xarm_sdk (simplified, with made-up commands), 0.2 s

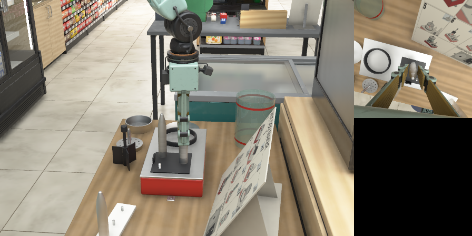R 365 -685 173, 1 0 -100, -99 -11 -1, 35. Camera -834 -767 774, 91 8 -41, 8 -100 -1
arm.set_servo_cartesian([365.2, -684.6, 172.6, -179.7, -0.1, -83.7])
arm.set_gripper_position(169)

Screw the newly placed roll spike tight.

arm.set_gripper_position(0)
